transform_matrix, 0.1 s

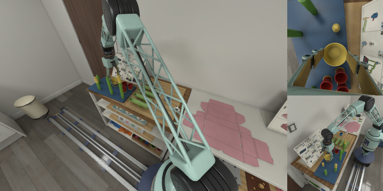R 974 175 92, 1 0 -100, 48 -88 0, 88. Base. Head -20 43. Camera 57 182 666, 69 -25 -68, -34 -94 0
matrix: 0.877 0.481 0.007 0.974 0.481 -0.877 0.001 0.175 0.007 0.002 -1.000 0.092; gripper: 0.088
base: 0.000 0.000 0.000
head: -0.348 0.752

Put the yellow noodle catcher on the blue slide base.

matrix: 0.877 0.481 0.001 0.970 0.481 -0.877 0.001 0.177 0.002 0.000 -1.000 0.083; gripper: 0.086
